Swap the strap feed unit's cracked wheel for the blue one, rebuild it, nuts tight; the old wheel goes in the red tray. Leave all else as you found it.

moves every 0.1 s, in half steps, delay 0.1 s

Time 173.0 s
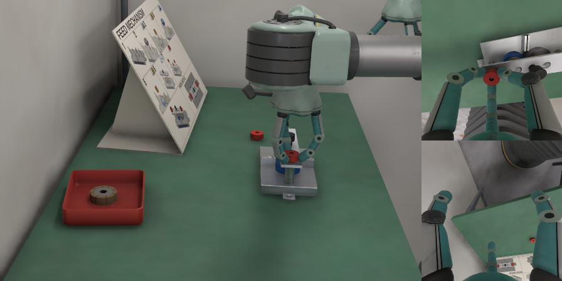C523 R618610639500600500423500436142t500418647i571541647m429541647e687557650 L547633543500600500492500600023t500519646i517490646m483490646e531565475

L501496498500654500500
L501496498500652500500
L501494498500652500500
L501494498500652500500e500480509
L501494498500652500500
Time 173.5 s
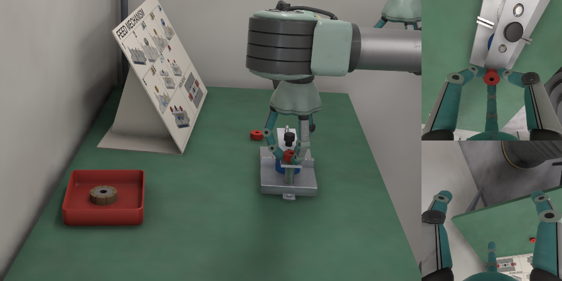C523 R618610639500600500423500436142t500418647i571541647m429541647e687557651 L547633543500600500582500557023t500520646i518491646m483490646e531561475

L503494499500652500500
L503494499500652500500
L503494499500654500500e500478509
L503494499500654500500t500489495i487508493m513506493
L503494499500654500500t500496498i495503498m504502498
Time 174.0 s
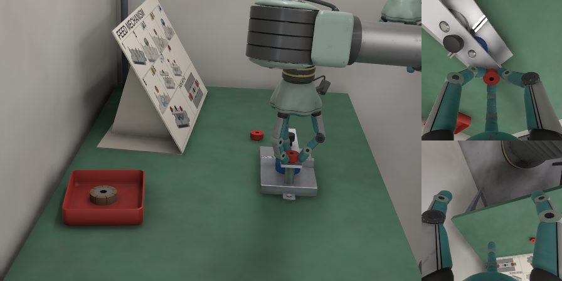C523 R618610639500600500423500436142t500418647i571541647m429541647e687557651 L546633543500600500590500457024t500520646i518490646m483490646e532557476

L503494499500646500500t500501500i501500500m499500500
L502496501500606500500t500502500i501499500m498499500
L503496499500560500500t500503500i502499500m498498500
Lt500504500i503499500m497498500
L503498499500508500500
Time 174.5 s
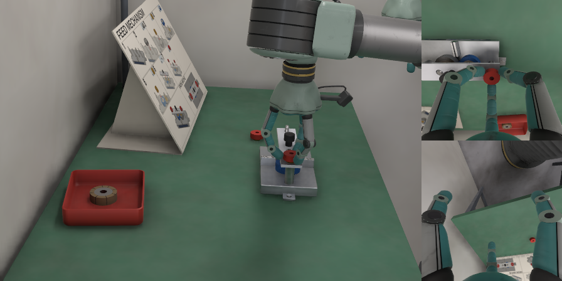C523 R618610639500600500423500436142t500418647i571541647m429541647e687557651 L546633543500600500544500410031t500524646i521489647m480488646e532555476

Li503499500m498499500
Lt500501500i502499500m498499500
Lt500501500i501499500
L503496499500474500500t500501500
L503496499500430500500t500501500e499500502
L503496499500388500500
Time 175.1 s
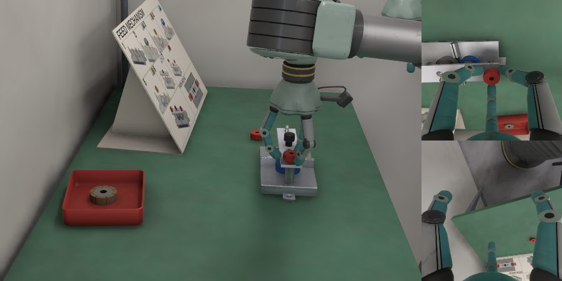C523 R618610639500600500423500436142t500418647i571541647m429541647e687557651 L546633543500600500549500413037t500526646i523487647m477487646e532556476

L503498499500362500500
L503498499500352500500
L503498499500348500500
L503498499500348500500
L503498499500348500500
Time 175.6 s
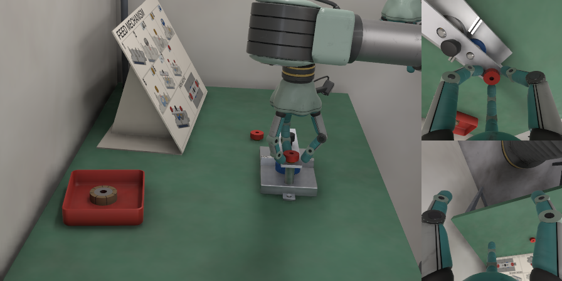C523 R618610639500600500423500436142t500418647i571541647m429541647e687557650 L546633543500600500599500487037t500527646i523487647m477487646e532559476

L503498499499348502500
L503496499499348502500
L503496499499348502500e497512501
L503496499500348500500
L503498499500348500500
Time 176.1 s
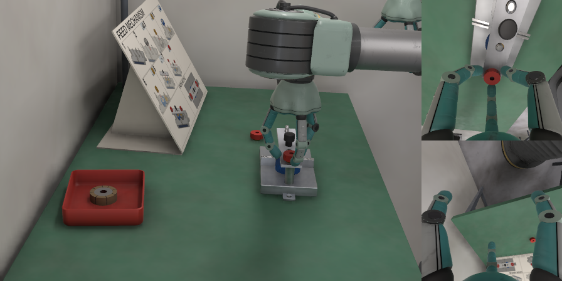C523 R618610639500600500423500436142t500418647i571541647m429541647e687557651 L546633543500600500561500579037t500527646i523487647m477487646e531562475

L503498499500348500500
L503498499500346500500
L503498499500346500500
L503498499499348502500
L503498499499348502500e501516507
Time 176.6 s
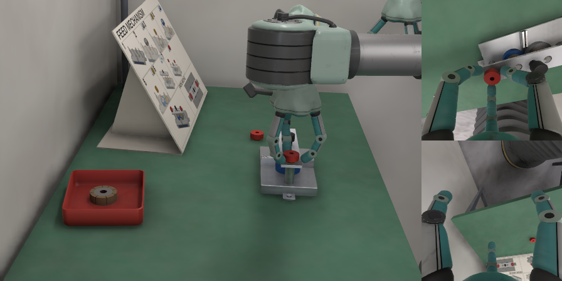C523 R618610639500600500423500436142t500418647i571541647m429541647e687557651 L546633543501600500462500592037t500527646i523487647m477487646e531566474

L503498499499348502500
L502498501500348500500
L502496501500348500500
L503496499500348500500
L503498499500346500500e500516504
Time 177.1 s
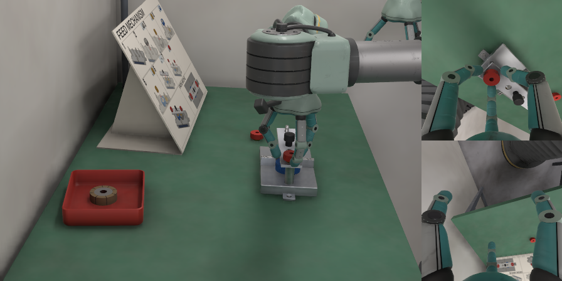C523 R618610639500600500423500436142t500418647i571541647m429541647e687557651 L546633543500600500401500514037t500527646i523487647m477487646e531570474

L503498499500346500500
L503498499500348500500
L504498500500348500500
L503498499500348500500t500495500i495502499m503502500
L503498499500348500500i495502499
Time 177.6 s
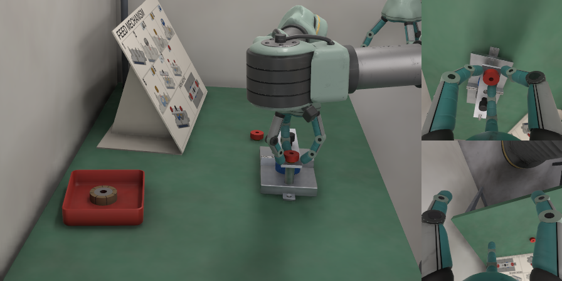C523 R618610639500600500423500436142t500418647i571541647m429541647e687557651 L546633543500600500438500421037t500527646i523487647m477487646e532574474

L503498499500372500500t500495500i495502500m503502500
L502498501500416500500t500495500i496502500m503502500
Li501500500m503502500
L502496501t500501500m501501501
Lt500495497i491504496m506503497e498494508
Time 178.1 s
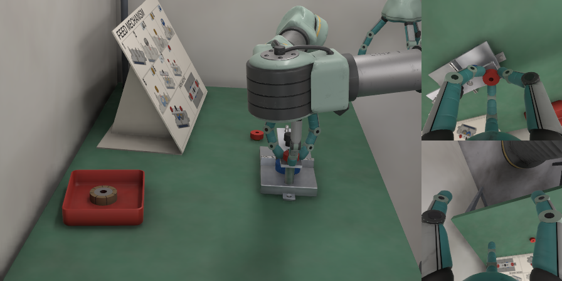C523 R618610639500600500423500436142t500418647i571541647m429541647e687557651 L546633543500600500501500400028t500521647i521489647m481489646e532576474

Lt500490495i484508493m511506494
Lt500490496i486507494
Lt500490496i486507494m511506495
hold
Lt500490496
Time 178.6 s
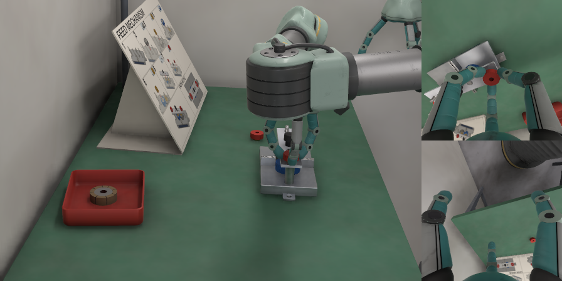C523 R618610639500600500423500436142t500418647i571541647m429541647e687557651 L546633543500600500502500400025t500520646i518490646m482490646e532576474

hold
L503496499500522500500t500484493i480512489m519510490
L503496499500564500500t500479489i474515483m525514484
L502496501500602500500i473516483
L502496501499626502500
L502494501499634502500
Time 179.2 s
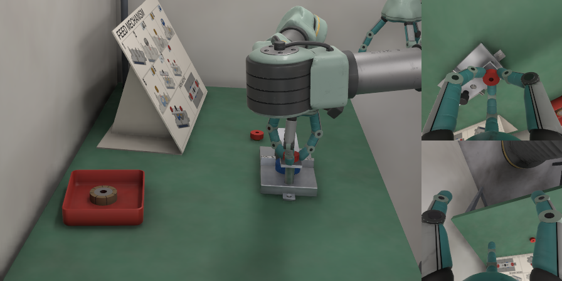C523 R618610639500600500423500436142t500418647i571541647m429541647e687557651 L546633543501600500460500409023t500519646i518490646m483490646e532574474

L503494499502638501500
L503494499500638500500t500477487i470518479m528515481
L503494499500638500500t500474485i467519476m531517477e497478505
L503494499500638500500t500471482i465521472m534519473
L503494499500640500500t500476487i470518479m529516480
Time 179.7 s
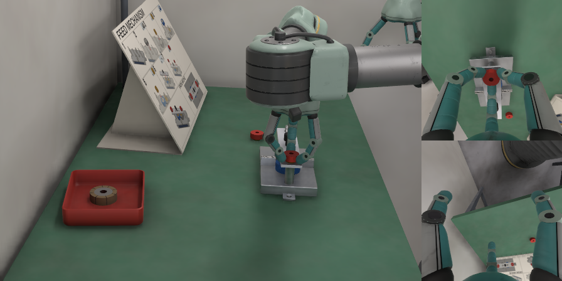C523 R618611639500600500423500436142t500418647i571541647m429541647e687557651 L546633543500600500402500479023t500518646i517490646m483490645e531571474

L504494500500640500500t500479488i473517481m527514482
L504494500500640500500t500476486i470519478m530516479
L504494497500638500500t500473484i467521474m533518475
L504494497500638500500t500478487i472517480m528514481
Re494502499 L504494497500638500500t500478488i473517481m527514482e500478504
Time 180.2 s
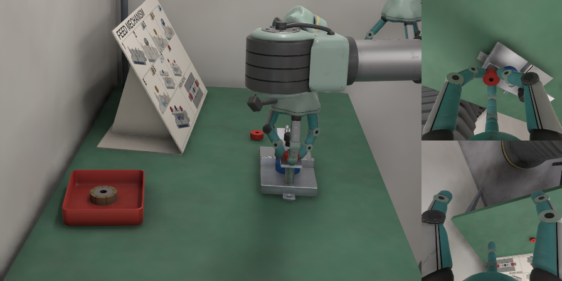C523 R618610639500600500423500436142t500418647i571541647m429541647e687557650 L546633543500600500426500567023t500518646i517490646m483490646e531568475

L504494497500638500500t500475486i470519478m530516479
L504494497500638500500t500473483i467520474m533517475
L504494497500638500500t500471482i465521472m535518473
L502492496500640500500
L502492496500640500500
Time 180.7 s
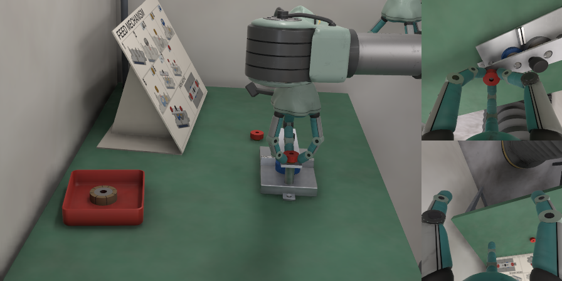C523 R618610639500600500423500436142t500418647i571541647m429541647e687557650 L546633543500600500512500599022t500518646i517490646m483491645e531564475

L502492496500624500500
L502492496500598500500
L502492496500574500500e500482504
L502492496500560500500i468524473m537515473e500486509
L502492496500554500500
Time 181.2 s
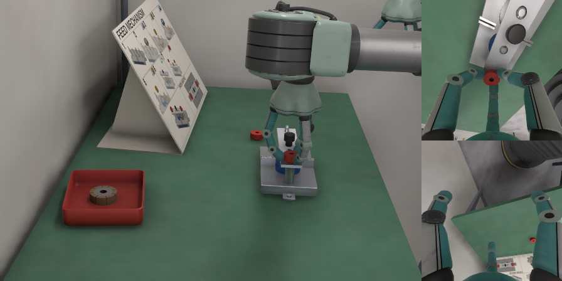C523 R618611639500600500423500436142t500418647i571541647m429541647e687557650 L547633543500600500571500570023t500518646i514487646m480495645e531561475

L502492496500552500500i470527472m538510473
L502492496500552500500t499472482m539508473
L502492496500552500500
L502492496500552500500t499472482i471529472m540506473
L502492496500552500500
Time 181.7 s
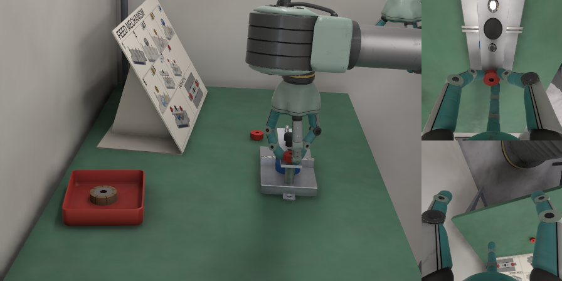C523 R618611639500600500423500436142t500418647i571541647m429541647e687557651 L547633543500600500591500541022t500518645i514486645m480497645e531560475

L500492496500546500500t499472482i472531472m541504473
L499492497500536500500
L499492497499526502500t499472482i473532471m542503473
L499492497499522502500t499472482i474533472
L501494498499520502500t499472482m541504473
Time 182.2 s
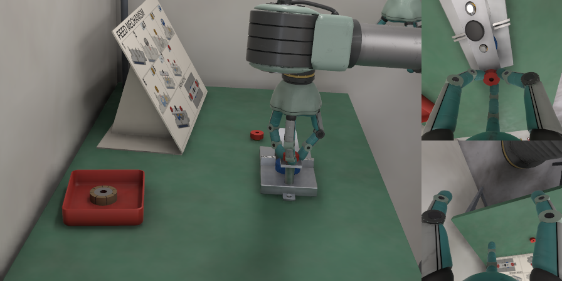C523 R618610639500600500423500436142t500418647i571541647m429541647e687557651 L547633543500600500598500519022t500518645i514486645m481494645e531560476

L501494498500520500500t499472482i474534471
L501494498500518500500t499471482
L501494498500518500500t498471482i474535471m541504473
L503498499500496500500t498471482
Lt498471482
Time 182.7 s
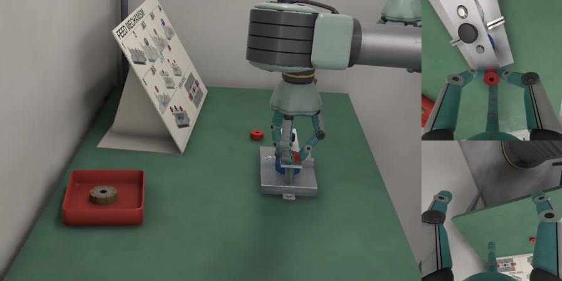C523 R618610639500600500423500436142t500418647i571541647m429541647e687557651 L547633543500600500600500509022t500518645i514487646m482493645e531559476

Lt498471482i474535471
Lt498472482
Lt498471482
L503496499t499484493i481517487m523505489
Lt500499500i499499500m500501500
L503494499t500501500i501499500m499500500
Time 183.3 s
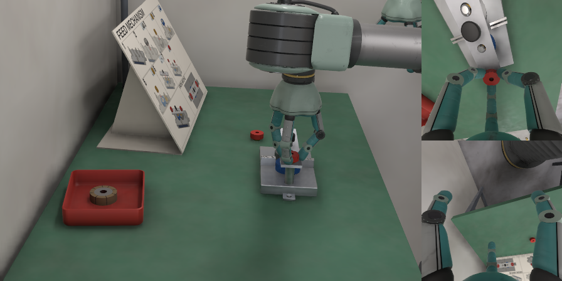C523 R618610639500600500423500436142t500418647i571541647m429541647e687557650 L547633543500600500599500515023t500519646i516488646m483490646e531560476

Lt500502500i502499500m499499500
Lt500503499i503500499m499498499
Lt500508500i508498500m495495500
Lt500508500i508498500m494495500
Li506499501
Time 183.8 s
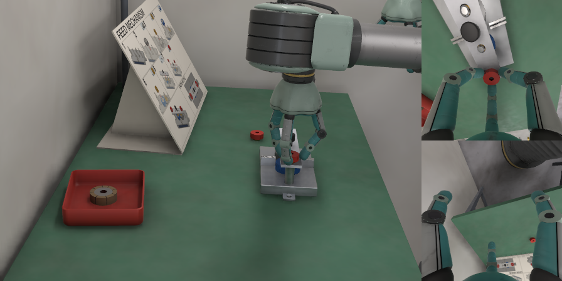C523 R618610639500600500423500436142t500418647i571541647m429541647e687557651 L547633543500600500599500513035t500526646i521485646m478487646e531560476

L503496499500496500500
L503484499500480500500
L502470501500460500500
L499454515499438502500
L496446536499424502500
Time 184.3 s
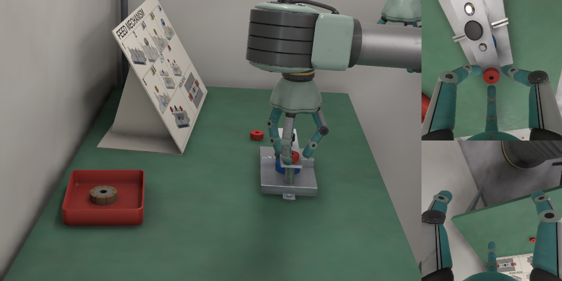C523 R618610639500600500423500436142t500418647i571541647m429541647e687557651 L547631543501600500597499525044t500530646i526485647m474485646e532559475

L488450572499414502500
L483458602500412500500
L479472625500410500500
L478482636500410500500
L478492637500410500500
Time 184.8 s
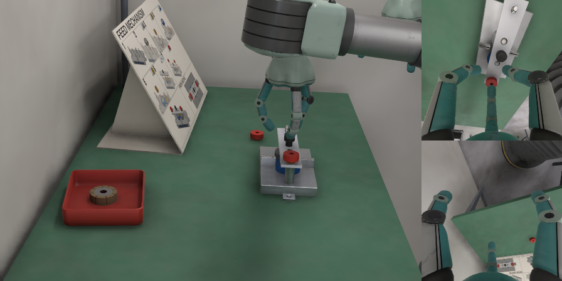C523 R618610639500600500423500436142t500418647i571541647m429541647e687557650 L543623560500600499566500575044t500530646i526485647m474485646e530556494

L478500637502410501500
L478510637501410503500
L478520636501410503500
L477530635501410503500
L477542629501410503500
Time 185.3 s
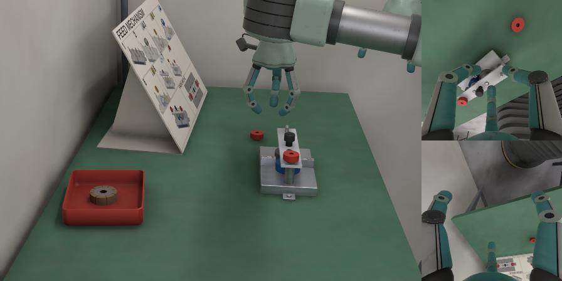C523 R618610639500600500423500436142t500418647i571541647m429541647e687557650 L539624587501600499510501599044t500530646i526485647m474485646e534560520

L480556612502410501500
L484568590502410501500
L491568557501418503500
L495560531501430503500
L497540512501452503500
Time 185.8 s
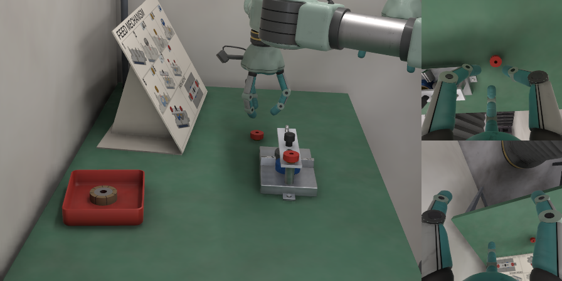C523 R618611639500600500423500436142t500418647i571541647m429541647e687557651 L535636607501600499452501588044t500530646i526485647m474485646e541570538

hold
hold
hold
hold
hold
hold
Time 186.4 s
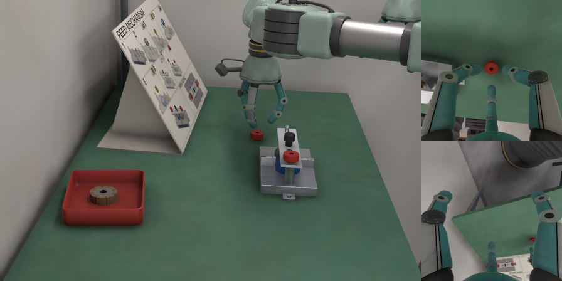C523 R618610639500600500423500436142t500418647i571541647m429541647e687557651 L535640608500600500439500579044t500530646i526485647m474485646e542572538

L502498496
L503498495
hold
hold
L502496496
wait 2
L501508498
L501518498
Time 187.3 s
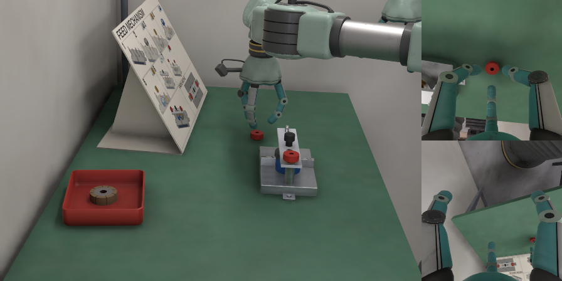C523 R618610639500600500423500436142t500418647i571541647m429541647e687557651 L535640608500600500439500579044t500530646i526485647m474485646e542572538

L503528499
L503530499
L504530497
L504526497t500497501i496503500m502502501
L502520496t500489501i490506500m509506501
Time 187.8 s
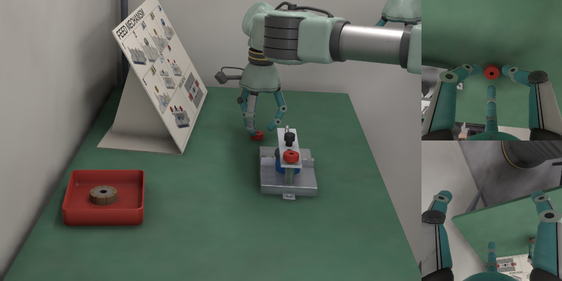C523 R618610639500600500423500436142t500418647i571541647m429541647e687557651 L535646608500600500439500579043t500530646i525485647m474485646e542576538

L502514496t500489500m510506500
L501508498t500496499i494503498m505503498
Lt500492497i489507495m511506495
Lt500488494i483510491m516509491
Lt500489495i486508493m514508493
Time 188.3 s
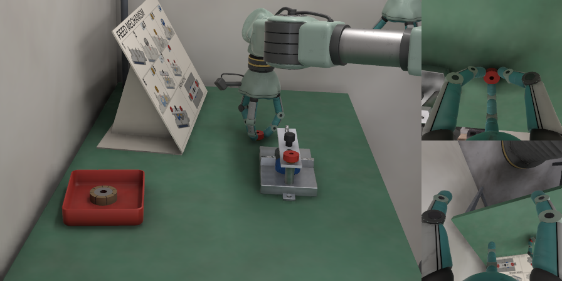C523 R618610639500600500423500436142t500418647i571541647m429541647e687557651 L535649608500600500439500579025t500520646i517490646m482490646e543577539

Lt500492497i489507495m511506495
hold
Lt500491496i487508494m513507494
Lt500489495i486509492m514508493
L502494496500488500500t500488495i484510492m516509493
L502484496500466500500t500490496i487508493m513507494
L502470496500440500500t500492497i489507495m511506496
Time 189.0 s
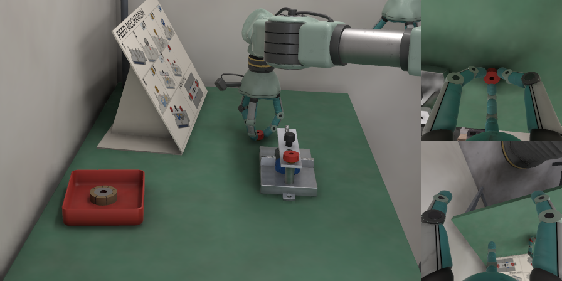C523 R618610639500600500423500436142t500418647i571541647m429541647e687557651 L535649608500600500437500577024t500520646i517490646m482490646e542577538

L504454497500418500500
L507434490500404500500
L514412480500396500500t500490496i488508494m513506494
L519400465500394500500t500489495i486509493m515507493
L529400447500394500500t500488494i484510491m516508491
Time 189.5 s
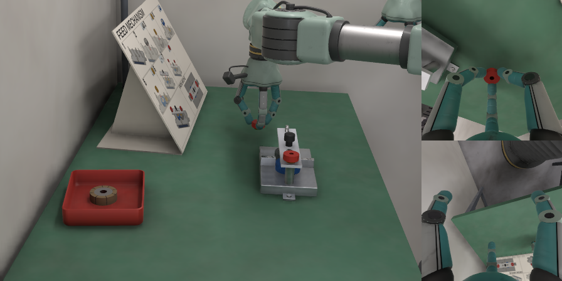C523 R618610639500600500423500436142t500418647i571541647m429541647e687557651 L536638607500600500404500530024t500520646i517490646m482490647e540571535

L538414429500394500500
L546432416500392500500
L548454408498392499500t500488495m515508492
L550474407498392499500
L545496417498392499500
